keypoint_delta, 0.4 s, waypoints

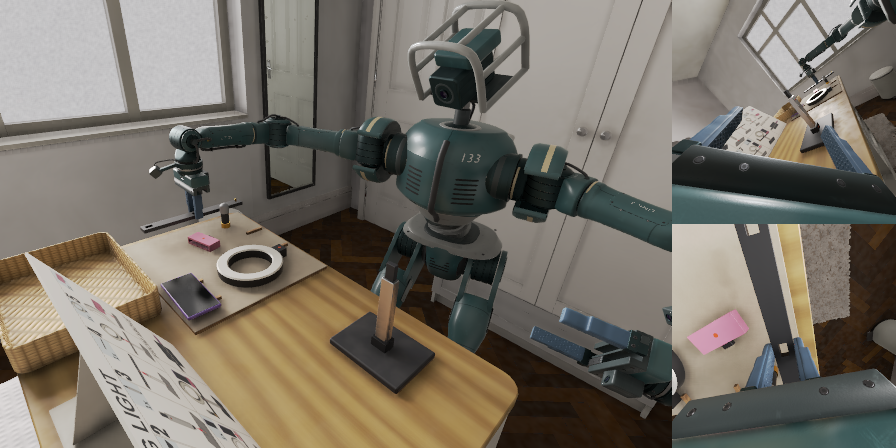R -375 474 970, 0 100 1, -71 0 71, 28. L 330 369 420, -88 -16 45, 16 79 59, 110. Base. Camera 1334, 2 45 89, 100 -4 0

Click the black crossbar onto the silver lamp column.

R502465498491499510509499492 L500500500 B499500500
